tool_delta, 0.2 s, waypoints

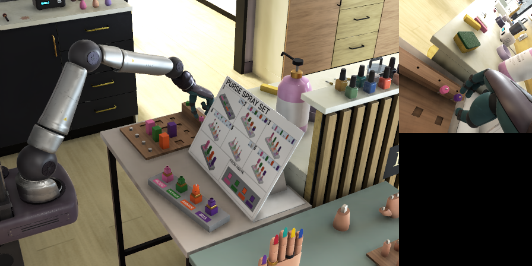R 14 929 1695, 4 99 -10, 91 1 42, 29, tips 15 25 124, 24 69 125, 6 68 125, -10 41 66, -21 39 60. Base. Camera 1033, 0 51 86, 100 -1 0

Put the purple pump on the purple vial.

R495518506499500496500t499500500i500500499m500499500r500500499l500500500 B500500500
